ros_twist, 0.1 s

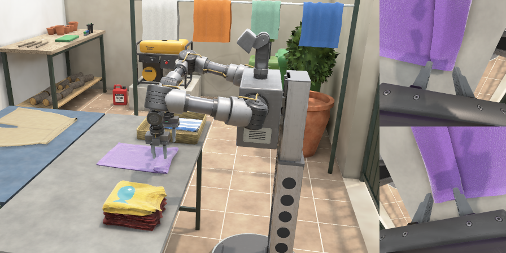R 491 -89 80, -6 7 -100, 100 0 -6, 43. L 492 106 78, -6 -7 -100, -100 1 6, 43. Base. Camera 62 1799 923, 16 -92 -37, -98 -17 1

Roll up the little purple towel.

right_twist: {linear: {x: -0.081, y: 0.001, z: -0.019}, angular: {x: 0.00, y: -0.49, z: -0.04}}
right_gripper: {position: 0.043}
left_twist: {linear: {x: -0.079, y: 0.001, z: -0.014}, angular: {x: 0.00, y: -0.49, z: 0.04}}
left_gripper: {position: 0.043}
cmd_vel: {linear: {x: 0.000, y: 0.000}, angular: {z: 0.00}}
